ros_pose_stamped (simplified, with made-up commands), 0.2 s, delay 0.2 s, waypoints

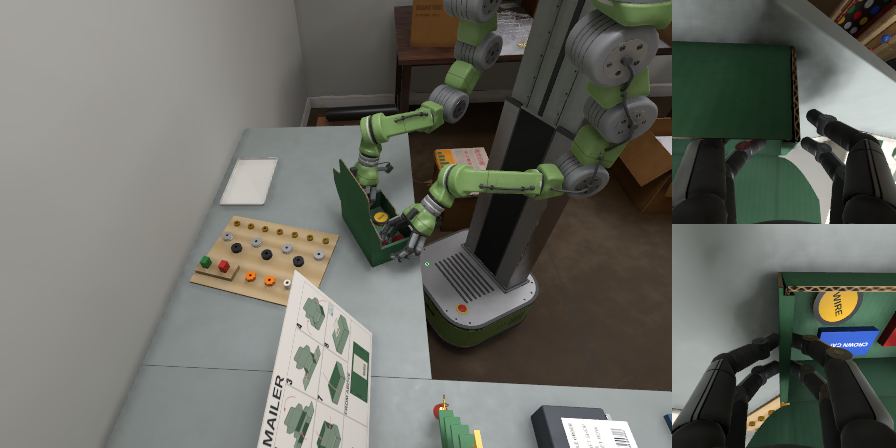R 477 -105 45, 26 5 -96, -1 100 5, 3, tips 19 -10 146, 18 9 146, -18 8 146, -18 -11 146. L 475 103 49, 71 -1 -71, 2 100 0, 49, tips 19 32 147, 18 -33 147, -18 -29 147, -18 29 147. Base. Camera 819 651 852, -22 -64 -73, -91 40 -8
right_pose: {position: {x: 0.4771, y: -0.1053, z: 0.0454}, orientation: {x: -0.001, y: 0.991, z: 0.024, w: 0.133}}
right_gripper: {position: 0.0032}
right_thumb: {thumb_x: 0.0186, thumb_y: -0.0102, thumb_z: 0.1458}
right_index: {index_x: 0.0184, index_y: 0.0090, index_z: 0.1462}
right_middle: {middle_x: -0.0184, middle_y: 0.0081, middle_z: 0.1464}
right_ring: {ring_x: -0.0184, ring_y: -0.0112, ring_z: 0.1461}
left_pose: {position: {x: 0.4753, y: 0.1035, z: 0.0491}, orientation: {x: 0.009, y: 0.923, z: -0.003, w: 0.384}}
left_gripper: {position: 0.0491}
left_thumb: {thumb_x: 0.0186, thumb_y: 0.0323, thumb_z: 0.1466}
left_index: {index_x: 0.0184, index_y: -0.0328, index_z: 0.1470}
left_middle: {middle_x: -0.0184, middle_y: -0.0292, middle_z: 0.1467}
left_ring: {ring_x: -0.0184, ring_y: 0.0289, ring_z: 0.1465}
base: {forward: 0.0000, left: 0.0000, turn_left: 0.000}

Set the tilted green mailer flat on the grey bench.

right_pose: {position: {x: 0.4774, y: -0.1050, z: 0.0458}, orientation: {x: -0.001, y: 0.991, z: 0.024, w: 0.133}}
right_gripper: {position: 0.0000}
right_thumb: {thumb_x: 0.0185, thumb_y: 0.0102, thumb_z: 0.1344}
right_index: {index_x: 0.0184, index_y: -0.0220, index_z: 0.1282}
right_middle: {middle_x: -0.0184, middle_y: -0.0236, middle_z: 0.1263}
right_ring: {ring_x: -0.0184, ring_y: 0.0205, ring_z: 0.1273}
left_pose: {position: {x: 0.4753, y: 0.1036, z: 0.0483}, orientation: {x: 0.010, y: 0.924, z: -0.002, w: 0.383}}
left_gripper: {position: 0.0333}
left_thumb: {thumb_x: 0.0186, thumb_y: 0.0243, thumb_z: 0.1467}
left_index: {index_x: 0.0184, index_y: -0.0234, index_z: 0.1470}
left_middle: {middle_x: -0.0184, middle_y: -0.0213, middle_z: 0.1466}
left_ring: {ring_x: -0.0184, ring_y: 0.0211, ring_z: 0.1465}
base: {forward: 0.0000, left: -0.0001, turn_left: 0.000}
